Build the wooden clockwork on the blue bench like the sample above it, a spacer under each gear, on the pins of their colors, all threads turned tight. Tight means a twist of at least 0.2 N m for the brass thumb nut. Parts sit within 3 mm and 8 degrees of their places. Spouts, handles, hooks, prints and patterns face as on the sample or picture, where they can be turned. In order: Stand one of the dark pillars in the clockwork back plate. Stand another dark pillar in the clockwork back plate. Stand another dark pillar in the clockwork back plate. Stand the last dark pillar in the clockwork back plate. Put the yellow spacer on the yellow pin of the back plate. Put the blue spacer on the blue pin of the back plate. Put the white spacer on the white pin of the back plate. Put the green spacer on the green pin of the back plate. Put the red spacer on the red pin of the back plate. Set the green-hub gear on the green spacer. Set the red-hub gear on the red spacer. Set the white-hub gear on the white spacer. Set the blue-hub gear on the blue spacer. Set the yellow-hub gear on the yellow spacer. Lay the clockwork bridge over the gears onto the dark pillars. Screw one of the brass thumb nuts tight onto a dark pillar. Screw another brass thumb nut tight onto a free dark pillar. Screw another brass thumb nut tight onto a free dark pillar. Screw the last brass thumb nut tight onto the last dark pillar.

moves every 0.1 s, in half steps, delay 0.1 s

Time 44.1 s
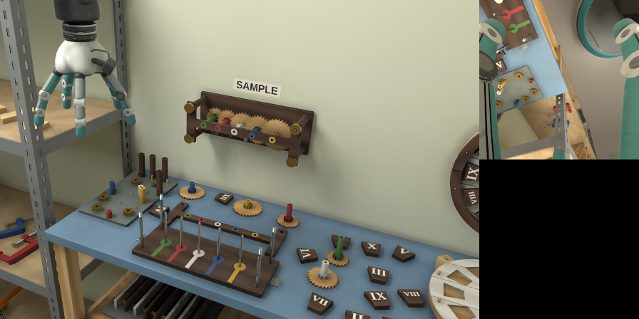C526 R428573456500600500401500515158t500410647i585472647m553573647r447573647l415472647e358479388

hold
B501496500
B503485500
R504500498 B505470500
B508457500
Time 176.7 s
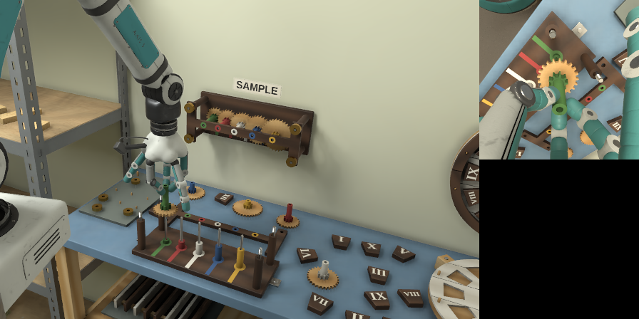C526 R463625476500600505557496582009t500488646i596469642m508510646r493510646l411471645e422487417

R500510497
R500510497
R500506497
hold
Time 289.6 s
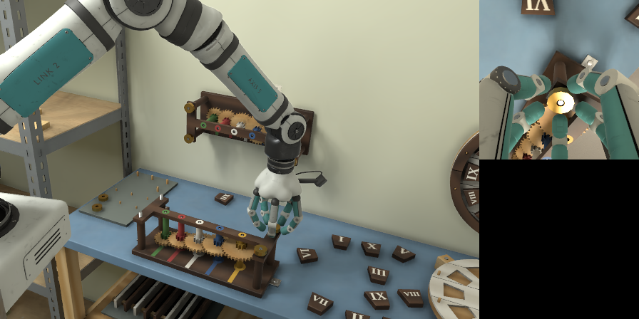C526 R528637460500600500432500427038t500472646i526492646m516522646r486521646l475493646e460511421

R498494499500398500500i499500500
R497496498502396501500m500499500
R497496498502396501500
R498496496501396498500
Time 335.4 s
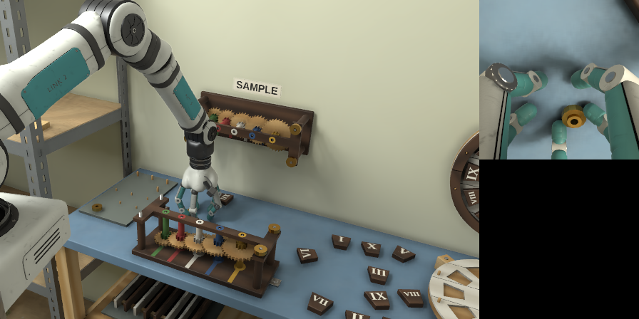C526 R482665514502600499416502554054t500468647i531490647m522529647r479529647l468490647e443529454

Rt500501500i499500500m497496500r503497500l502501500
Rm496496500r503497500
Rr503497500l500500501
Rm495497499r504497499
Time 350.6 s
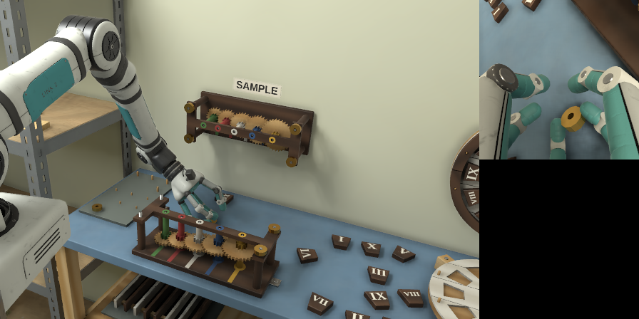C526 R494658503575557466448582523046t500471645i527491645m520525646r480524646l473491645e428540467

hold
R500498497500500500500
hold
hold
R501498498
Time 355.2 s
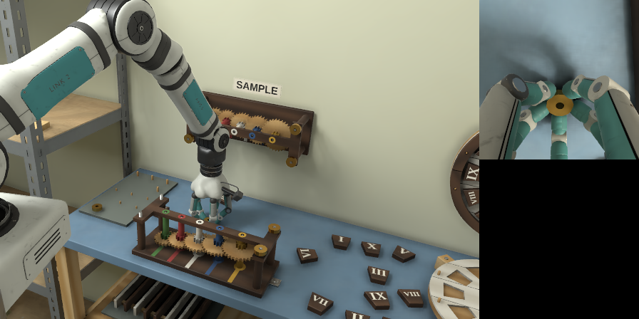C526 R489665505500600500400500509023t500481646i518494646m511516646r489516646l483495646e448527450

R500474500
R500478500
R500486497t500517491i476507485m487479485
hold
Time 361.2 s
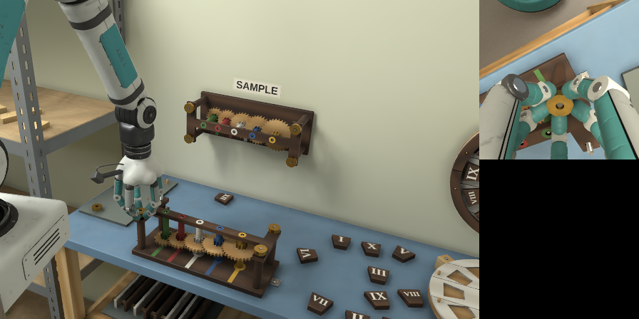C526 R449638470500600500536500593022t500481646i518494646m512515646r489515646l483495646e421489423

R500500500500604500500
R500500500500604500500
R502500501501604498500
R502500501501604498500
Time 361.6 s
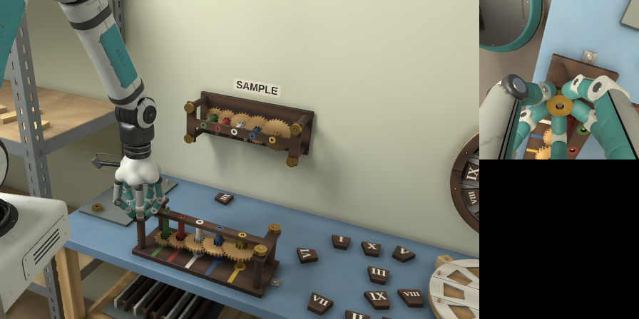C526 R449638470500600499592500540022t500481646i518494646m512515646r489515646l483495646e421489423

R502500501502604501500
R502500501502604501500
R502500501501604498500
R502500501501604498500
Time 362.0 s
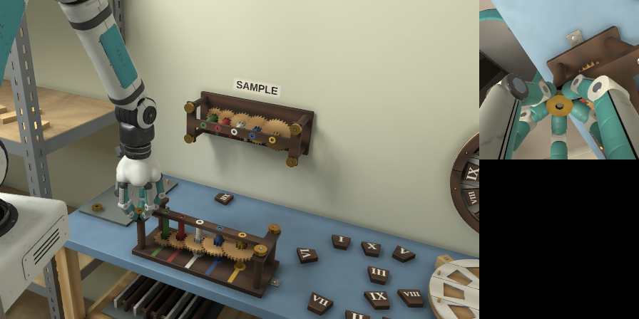C526 R449638470500600500592500462022t500481646i518494646m512515646r489515646l483495646e422489423

R502500501500604500500
R502500501500604500500
R502500501500604500500
R503500500500604500500t500514492i483508489m491484490r509483489l518505489
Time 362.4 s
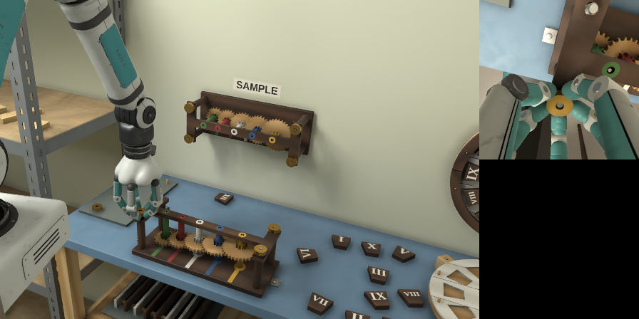C526 R449638470500600500537500407023t500481646i518494646m512515646r489516646l483495646e421489423

R503500500500604500500t500505498i494503497m497494497r503494497l506502497
R503500500500596500500t500499500i500499500m501500500r500501500l500501500
R501500498500558500500l499500500
R501500498500520500500t500499500i501500500m501500500r500500499
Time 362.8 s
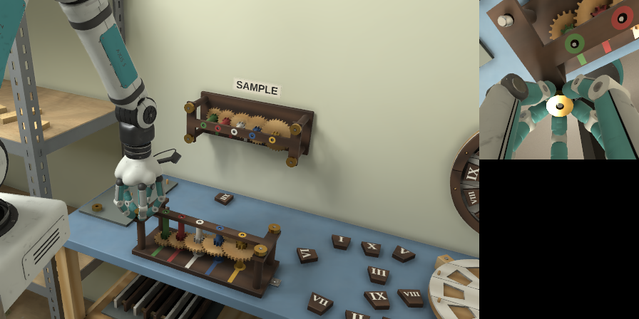C526 R449638470500600500466500406026t500480646i519494646m512517646r488518646l482495647e422489423

Rl500499499
Rt500497499i503500499m501502499r498501499l498498499
Rt500494500i506499500m503505500r496503500l494497500
Rt500495500m503505500r496504500l493497500
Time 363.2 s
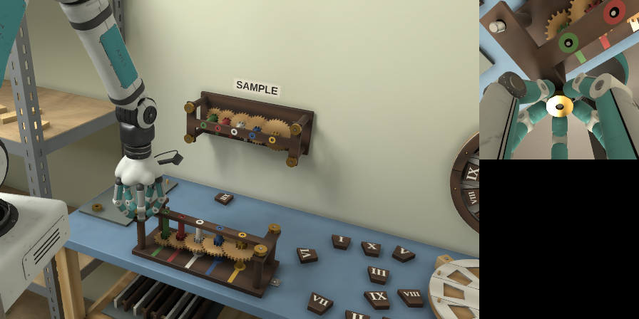C526 R449638470500600500463500407029t500478646i521493646m514518646r487519646l480494646e422489423

R500498497500476500500m502503501r498503501l495498501
R500498497500434500500
R500496497501406498500
R501496498501396498500
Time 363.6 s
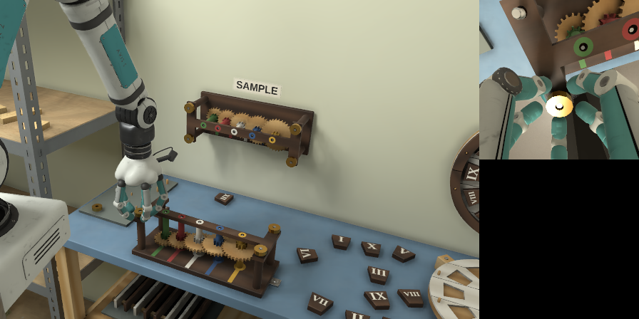C526 R449638470500600500495500400038t500474646i525492646m516522647r484522646l474492647e422489423

R501496498500396500500l501500500
R500498497499396502500
R500498497500396500500
R501496498502396501500
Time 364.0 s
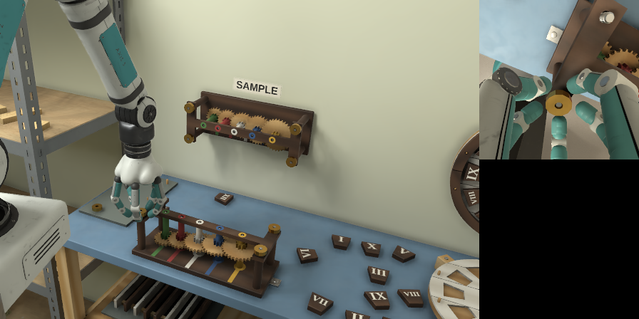C526 R449637470500600500568500427038t500474646i526492646m516522647r484522647l475492647e421489423

R501496498502396501500
R500498497500396500500
R500500497500396500500
R500498500500396500500
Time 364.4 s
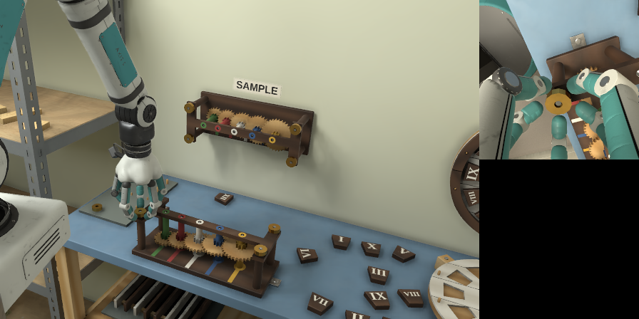C526 R449637470500600500600500498038t500474646i526492646m516522647r484522647l475492647e421489422

R501498498500396500500
R500498497500396500500
R500498497500396500500
R501498498500396500500
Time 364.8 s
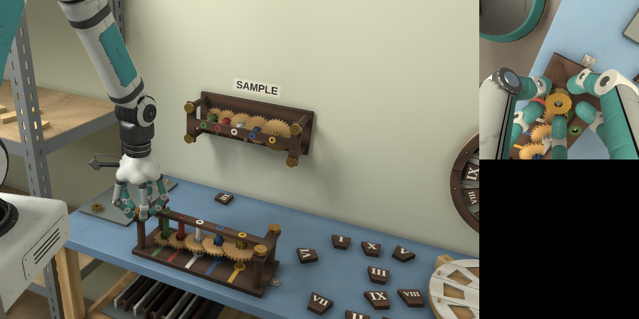C526 R449637470500600500571500570038t500474646i526492646m516522647r484522647l475492647e421489422

R501498498500396500500
R500498497502396501500
R500498497502396501500
R501498498500396500500
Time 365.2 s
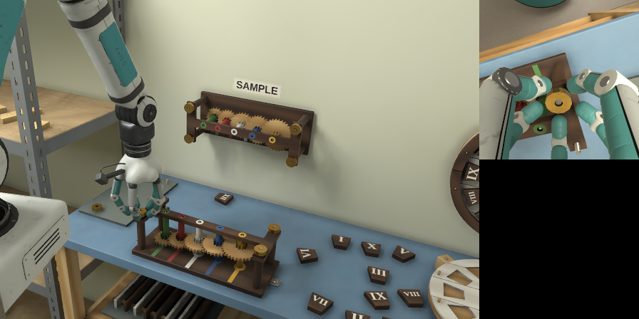C526 R449637470500600500499500600038t500474646i526492646m516522647r484522647l475492647e421489422

R501500498501396498500
R498500499501396498500
R500498497500396500500
R500498497500396500500
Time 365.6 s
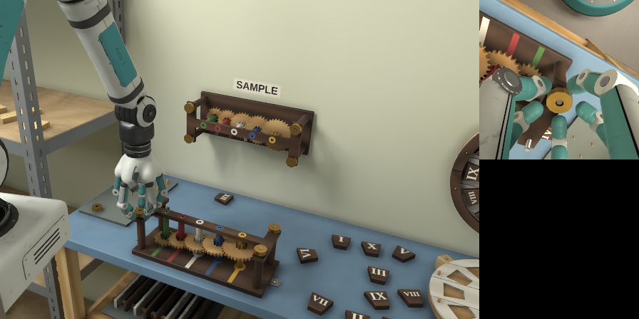C526 R449637470500600500428500569038t500474646i526492646m516522647r484522647l475492647e421489422

R501498498500396500500
R501498498500396500500
R500500497500396500500
R500500497500396500500
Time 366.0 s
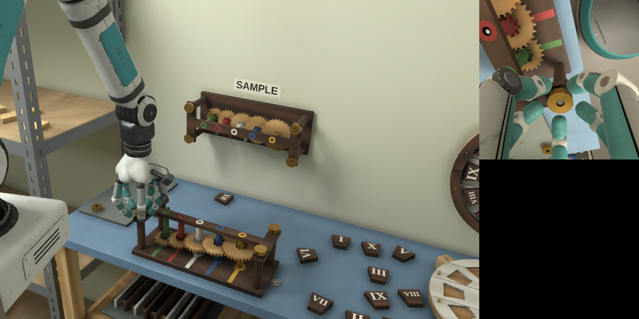C526 R449637470500600500400500496038t500474646i526492646m516522647r484522647l475492647e421489422

R500500497501396498500t500502500i497501500m498497500r502497500l504501500
R501500498503396500500t500504500i496501500m497496500r503496500l505502500
R501500498500420500500i496501500m497496500r503496500l505502500
R500500497500464500500t500504501i495501500m497496500r503496500l505502500
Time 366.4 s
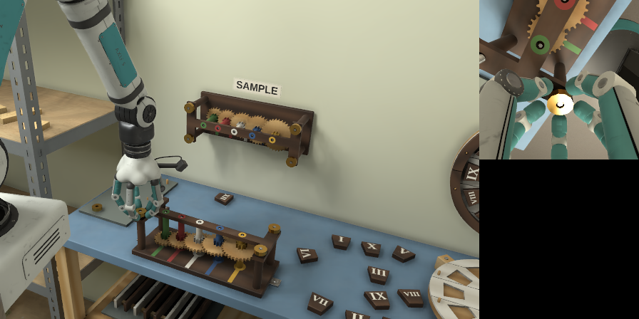C526 R449637470500600500431500427032t500476646i523493647m514519647r486519647l478493647e421489422

R498498499500492500500t500504501i495501500m497496500r503496500l505502500
Rt500505500i495501500m497496500r503496500l506502500
Rt500506499i500500499m500500499r500499499l501500499
Rt500502499i497501498m497497498r502497498l504502498
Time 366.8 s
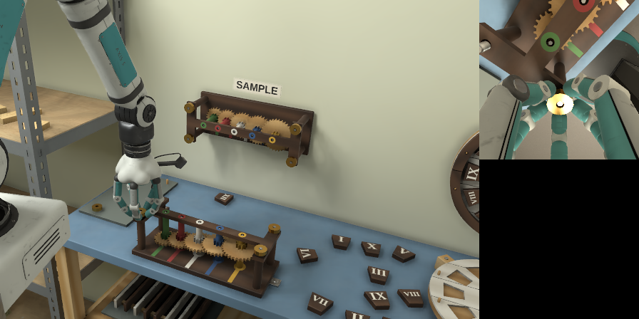C526 R449637470500600500438500421025t500481647i520493648m513517648r488517648l481494648e421489422

R501500498500524500500t500508496i487504493m491488493r508489493l514505492
R500498497500566500500t500514492i478507488m485481487r513481488l523508487
R500498497500594500500t500518489i474509484m483477483r516478483l527509482
R501498498500604500500m483479483r515479484
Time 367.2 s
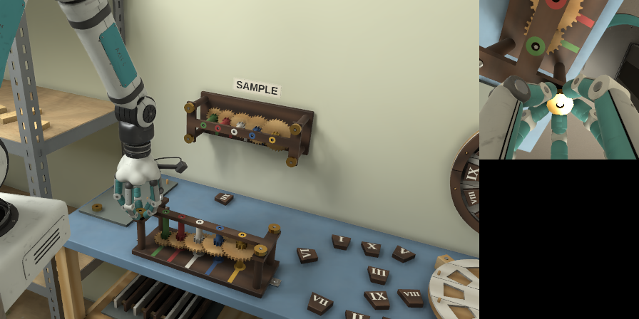C526 R449637470500600500416500446022t500482646i519494646m513515647r489515646l482494647e421489422

R501498498500604500500i475508484
R500498497500604500500m482480483l526508482
R500498497500604500500
R498498499500604500500
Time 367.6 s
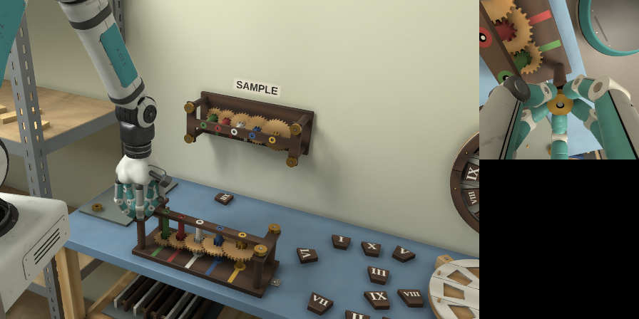C526 R449637470500600500403500523021t500483646i519494646m513515647r489515646l483495647e421489423

R498498499500604500500
R498498499500604500500
R498498499500604500500
R498498499500604500500
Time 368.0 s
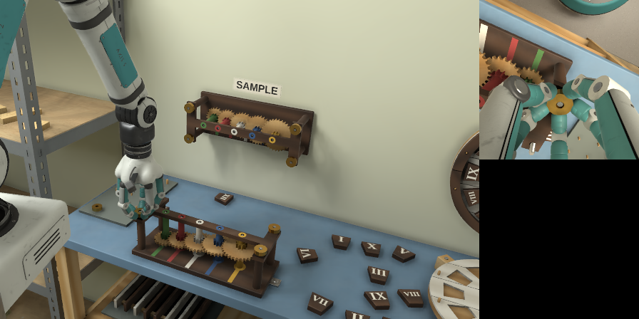C526 R449637470500600500448500586021t500482646i519494646m513515647r489515646l483494647e421489423

R500498500500604500500
R500498500500604500500
R499498502500604500500m481481484r515480485l526508483
R499498502500604500500
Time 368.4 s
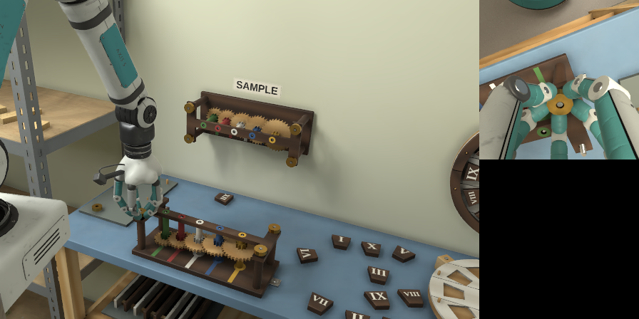C526 R449637470500600500525500597021t500482646i519494646m512515647r489515646l483494647e421489423

R499498502501604498500
R502498501501604498500
R502498501502604501500i475506485
R502498501502604501500
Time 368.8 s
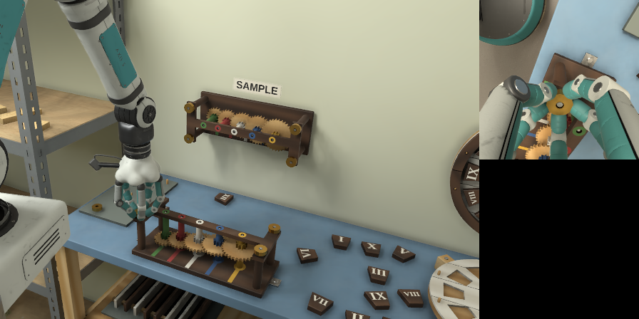C526 R449637470500600500587500550021t500482646i519495646m512515647r489515646l482494647e421489423

R502498501500604500500
R502498501500604500500
R502498501501604498500
R502498501501604498500r517481484
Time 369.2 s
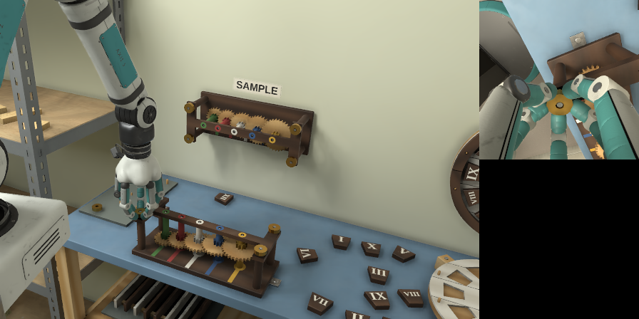C526 R449638470500600500596500472021t500482646i518494646m512515647r489515646l482494647e421489423

R502498501500604500500
R503498500500604500500
R503498500500604500500
R503498500501604498500
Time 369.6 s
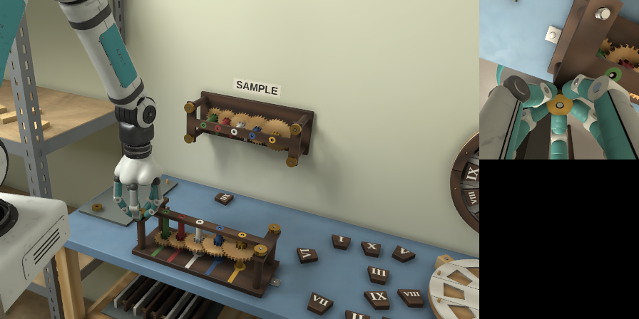C526 R449638470500600500547500412021t500483646i518494646m512515647r489515646l483494647e421489423

R501498498501606498500t500509495i487503493m490489493r509489493l514505492
R501498498500604500500t500499500i499500500m500499500r500499500l501500500
R501498498500580500500i501500500m500500499r499500500l499500500
R501498498500538500500m500501500
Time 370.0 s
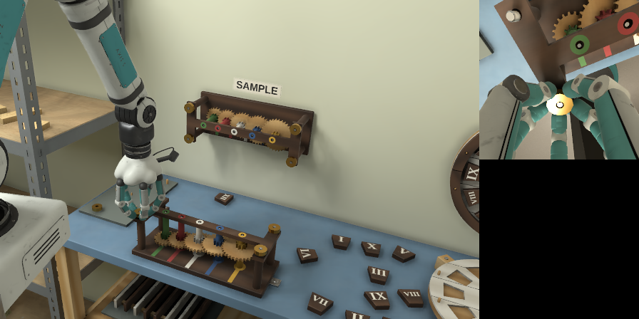C526 R449637470500600500472500404024t500481647i520494647m513516647r488516647l481494648e421489423

Rt500500499i500500499r500500499l500500499
Rt500499499i501500499m500501499r500501499l500499499
Rt500495499i504499499m502504499r498504499l496498499
Rt500493500i506498500m503506499r496506499l493497499
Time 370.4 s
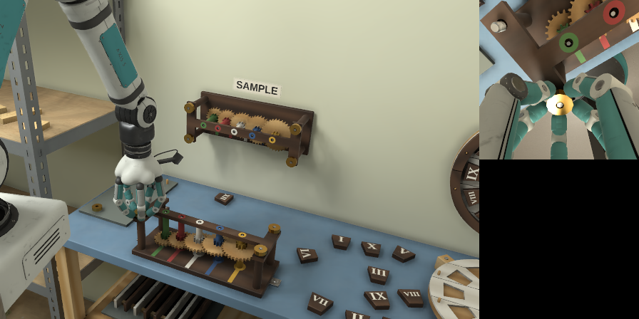C526 R449637470500600500463500407027t500480646i521493646m514518647r487518647l480493647e421489423

R501498498500496500500i505498501m502504500r497504500l494498500
R500498497500460500500t500497501i502499501l497499500
R500498497500418500500
R501498498502400501500
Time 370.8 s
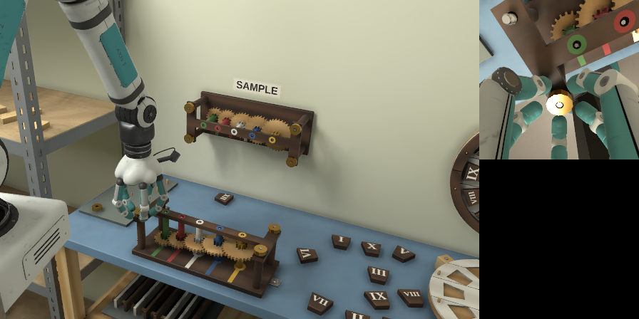C526 R449637470500600500484500401038t500473646i526492647m516522646r484522646l474491647e421489423

R501496498502398501500
R500496497501396498500
R500496497501396498500
R500498497500396500500
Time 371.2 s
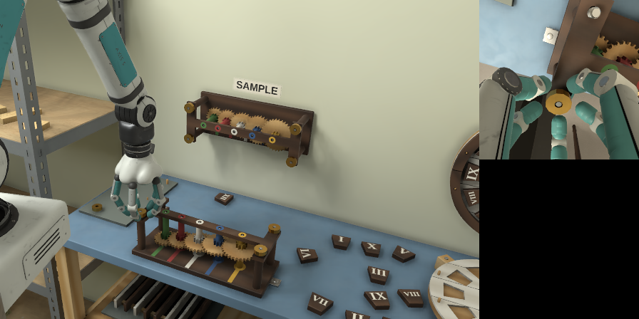C526 R449637470500600500559500419038t500473647i526492647m516522646r484522646l474491647e421489422

R500500497499396502500
R501500498500396500500
R501498498500396500500
R500498497500396500500
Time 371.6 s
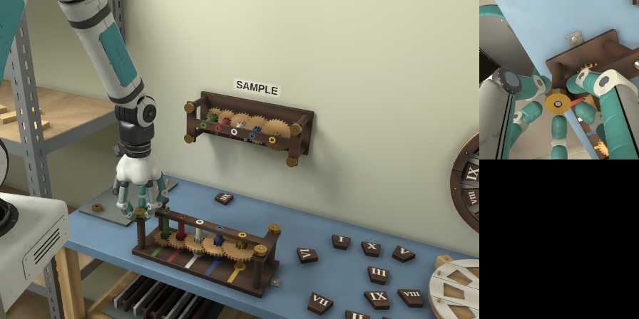C526 R449637470500600500599500486038t500473647i526492647m516522646r484522646l474491647e421489422

R500498497500396500500
R501498498500396500500
R501498498500396500500
R500500497500396500500
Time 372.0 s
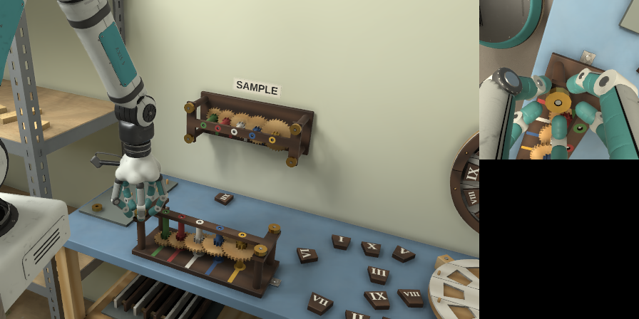C526 R449637470500600500579500561038t500473647i526492647m516522646r484522646l474491647e421489422

R500500497500396500500
R500498497500396500500
R501498498500396500500
R501498498500396500500
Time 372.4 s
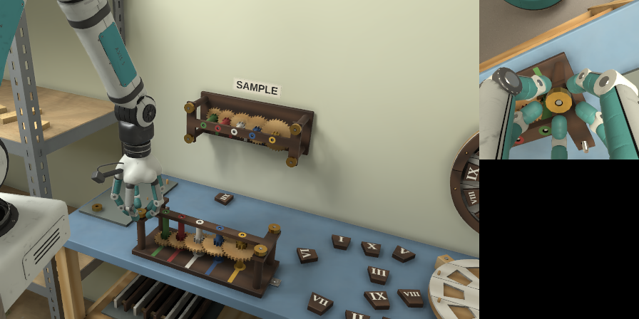C526 R449637470500600500511500599038t500473647i526492647m516522646r484522646l474491647e421489422

R500498500500396500500
R498498499500396500500
R500500497500396500500
R500500497500396500500
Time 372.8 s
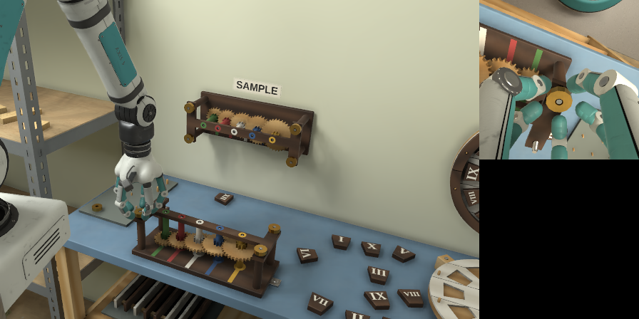C526 R449637470500600500436500577038t500473647i526492647m516522646r484522646l474491647e421489422

R501498498500396500500
R501498498500396500500
R500500497500396500500
R500500497500396500500
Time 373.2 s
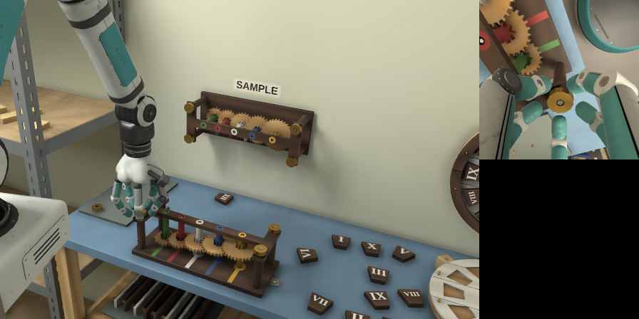C526 R449637470500600500400500508038t500473647i526492647m516522646r484522646l474491647e421489422

R501500498500396500500t500501500i498501500m499499500r500499500l501501500
R501500498502396501500t500505500i495502500m497496500r502497500l504502500
R500500497502402501500i495502500
R500500497500436500500t500505500i494502499m497496500r503497500l505502500
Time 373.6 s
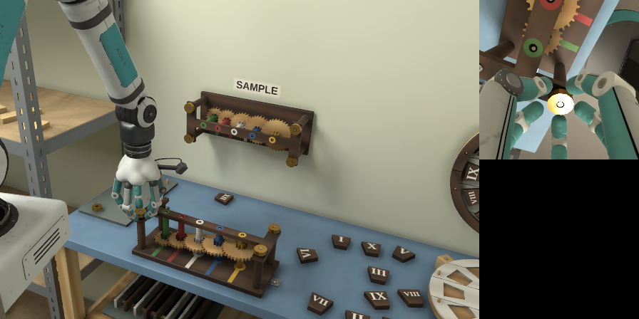C526 R449637470500600500424500435034t500476647i523493647m514520647r485520646l476492647e421489423

Rt500505500i494502499m497496500r503496500l505501500
Rt500505500i495501500m497496500l505501500
Rt500500499i500499500m500500499r502496500l505502500
R501498498500504500500t500499499i500500499r499500500l505502500
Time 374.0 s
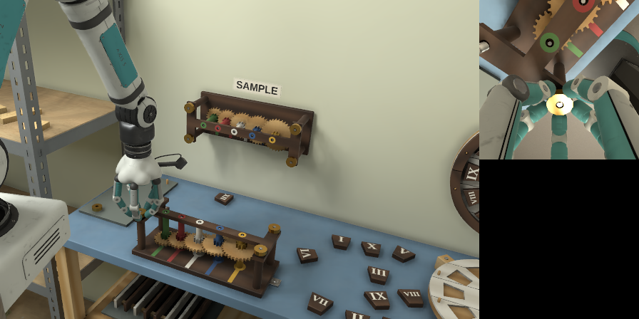C526 R449637470500600500438500422026t500480647i519494647m512518648r488517647l481494647e421489423

R501500498500540500500t500508496i490503495m494491495r505493496l508503495
R501500498501582498500t500514494i482506491m489484491r510486491l516505490
R500500497501600498500t500515493i479507488m487482489r511483489l519506487
R500498497500604500500t500516492i478507487m486480487r512481487l521506487
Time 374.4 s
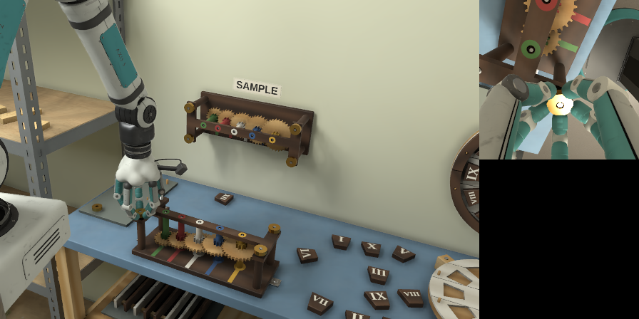C526 R449637470500600500412500453023t500481646i518494647m511517646r489517646l483495646e421489423

R498498499500604500500t500518490i476508484m486479485r513480485l522507485
R498498499500604500500i475509484m485478484r513479485l523508484
R500498500502604501500t500519489r513480485
R500498500502604501500
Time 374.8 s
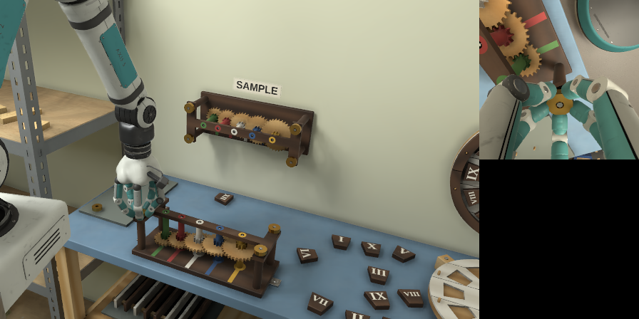C526 R449638470500600500405500530022t500481646i518494646m511516646r489516646l483494646e421489423

R500498500500604500500
R500498500500604500500
R500498500500604500500
R500498500500604500500
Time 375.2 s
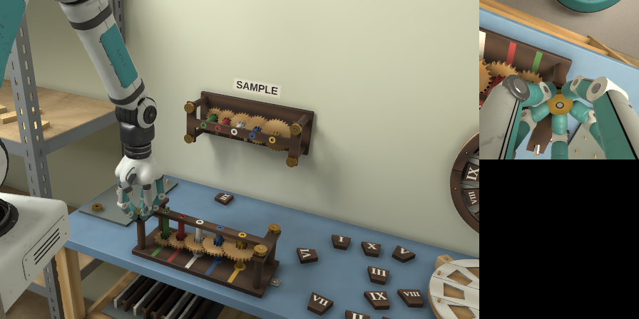C526 R449638470500600500455500589022t500481646i517494646m511516646r489516646l483494646e421489423

R499498502501604498500
R499498502501604498500i475508483m486477484r512480486l522509485
R500498500502604501500
R502498501502604501500
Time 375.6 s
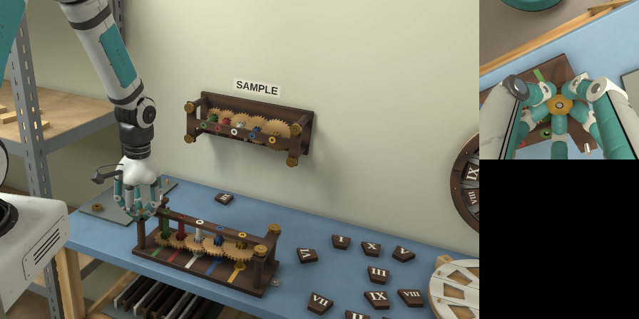C526 R449638470500600500533500595022t500481646i517494646m510516646r489516646l483494646e421489423

R502498501500604500500
R502498501500604500500
R502498501501604498500
R502498501501604498500
